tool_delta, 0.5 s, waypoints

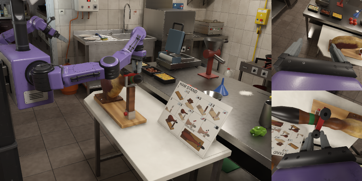R 25 429 1367, 1 100 1, -83 0 56, 25. L -514 339 1755, 66 58 49, 60 0 -80, 94. Base. Camera 774, 2 38 93, 100 -4 0

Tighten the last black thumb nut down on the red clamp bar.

R493505502499499487499 L499499500 B500500500
